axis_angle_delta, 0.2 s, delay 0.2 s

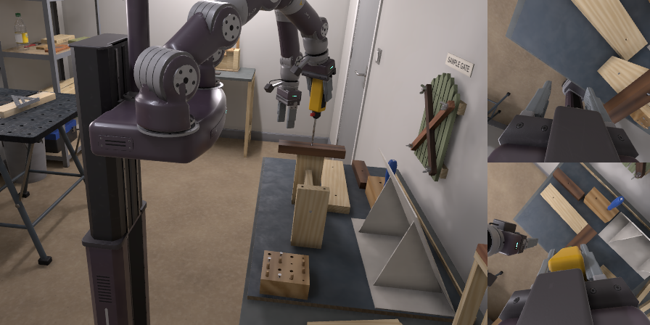R 423 308 1246, 23 31 -92, 80 -59 0, 46. L 326 451 1101, 1 -1 -100, 44 -90 1, 66. Base. Camera 280 -1007 1572, -6 91 -41, 99 9 6

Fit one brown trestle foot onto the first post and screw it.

right position: 0.0 -0.1 -1.1; rotation: -0.24 0.33 -0.91 0.4; gripper: 3.6
left position: 0.1 0.0 0.0; rotation: -0.57 0.82 0.06 0.1
